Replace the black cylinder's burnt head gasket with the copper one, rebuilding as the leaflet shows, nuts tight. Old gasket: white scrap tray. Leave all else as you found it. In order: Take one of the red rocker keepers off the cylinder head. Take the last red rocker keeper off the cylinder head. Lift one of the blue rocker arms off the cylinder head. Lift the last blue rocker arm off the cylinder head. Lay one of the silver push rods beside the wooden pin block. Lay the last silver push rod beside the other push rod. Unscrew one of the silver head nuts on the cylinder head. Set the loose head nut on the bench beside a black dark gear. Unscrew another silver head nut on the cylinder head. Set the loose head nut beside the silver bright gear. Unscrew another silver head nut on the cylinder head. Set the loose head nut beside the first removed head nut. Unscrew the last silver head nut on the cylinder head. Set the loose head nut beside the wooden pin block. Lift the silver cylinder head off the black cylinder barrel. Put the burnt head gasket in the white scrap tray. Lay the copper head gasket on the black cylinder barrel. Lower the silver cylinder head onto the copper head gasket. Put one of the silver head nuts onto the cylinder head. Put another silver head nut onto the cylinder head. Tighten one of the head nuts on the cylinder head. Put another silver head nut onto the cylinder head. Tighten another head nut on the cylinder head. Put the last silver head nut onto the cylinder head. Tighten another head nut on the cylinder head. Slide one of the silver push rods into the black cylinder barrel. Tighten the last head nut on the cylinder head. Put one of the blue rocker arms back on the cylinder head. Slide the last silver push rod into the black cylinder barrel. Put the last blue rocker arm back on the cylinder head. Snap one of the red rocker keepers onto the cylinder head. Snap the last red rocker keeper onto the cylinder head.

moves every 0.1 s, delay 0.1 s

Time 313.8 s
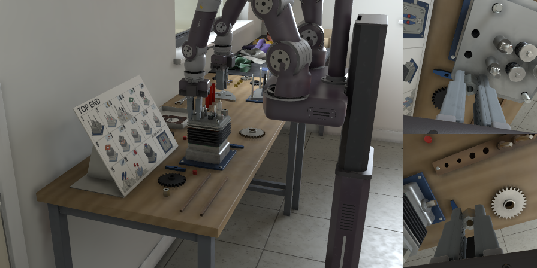C522 R520625684500600500549500587016e559511675 L494635628499600500595501468017e521516609

L501500499500556500500
L501499499500556500500
L501499499500557499500
L501499499500557499500
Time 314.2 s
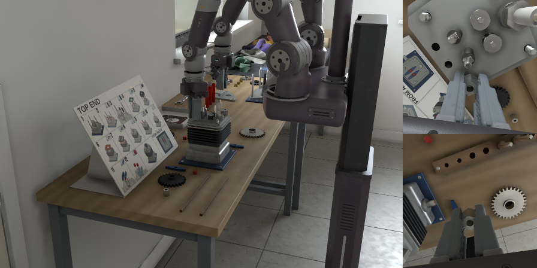C522 R520625684500600500549500587016e559511675 L494635628499600500538500407017e521516609

L501499499500556500500
L501499499500556500500
L501499499500557499500
L501499499500557500500
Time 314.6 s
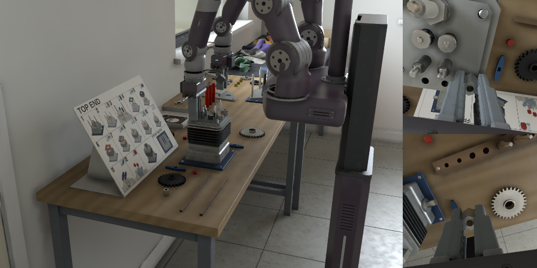C522 R520625684500600500549500587016e559511675 L494635628500600500454500411017e521517609

L501499499500557500500
L501499499500557500500
L501499499500556500500
L501499499500556499500
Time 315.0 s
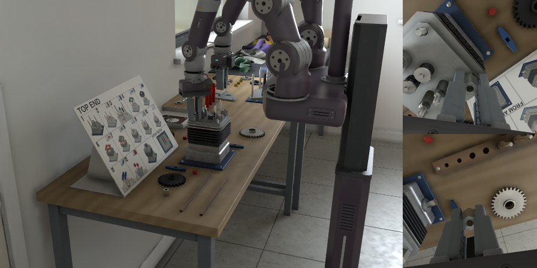C522 R520625684500600500549500587016e559511675 L494636628499600500403499477017e521517609

L501499499500557499500
L501499499500557500500
L501499499500556500500
L501499499500556499500
